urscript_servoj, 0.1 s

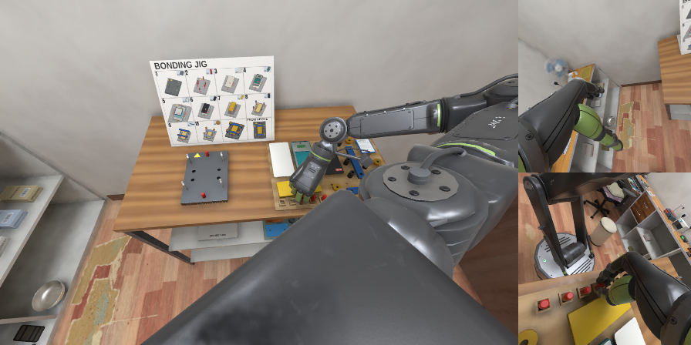R joints 64 96 -98 125 114 -57 -95, 206 -318 43, 0 -1 -100, -27 96 -1, 4, tips 15 36 125, 24 55 126, 6 56 126, -10 40 65, -21 39 59. L joints 126 70 -74 100 92 -105 31, 401 368 478, 0 0 -100, -100 0 0, 96, tips 15 12 123, 21 -106 124, 4 -106 125, -13 -107 122, -28 -104 102. Torso joints 424. Base. Head -37 56. Camera 77 -42 581, 45 -33 -83, -60 -80 0
servoj([1.1191, 1.6745, -1.7125, 2.1776, 1.9883, -0.9922, -1.6510]) # right
rq_move(244) # right
set_thumb([0.015, 0.036, 0.125]) # right
set_index([0.024, 0.055, 0.126]) # right
set_middle([0.006, 0.056, 0.126]) # right
set_ring([-0.010, 0.040, 0.065]) # right
set_little([-0.021, 0.039, 0.059]) # right
servoj([2.1923, 1.2207, -1.2865, 1.7521, 1.6112, -1.8313, 0.5357]) # left
rq_move(0) # left
set_thumb([0.015, 0.012, 0.123]) # left
set_index([0.021, -0.106, 0.124]) # left
set_middle([0.004, -0.106, 0.125]) # left
set_ring([-0.013, -0.107, 0.122]) # left
set_little([-0.028, -0.104, 0.102]) # left
set_torso([0.424])
set_base([0.000, 0.000, 0.0000])
set_head([-0.6376, 0.9814])

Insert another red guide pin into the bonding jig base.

servoj([1.1440, 1.6970, -1.6677, 2.2056, 2.0059, -1.0439, -1.6157]) # right
rq_move(255) # right
set_thumb([0.015, 0.042, 0.123]) # right
set_index([0.024, 0.052, 0.125]) # right
set_middle([0.006, 0.052, 0.124]) # right
set_ring([-0.010, 0.040, 0.062]) # right
set_little([-0.021, 0.039, 0.057]) # right
set_base([0.000, 0.000, -0.0003])
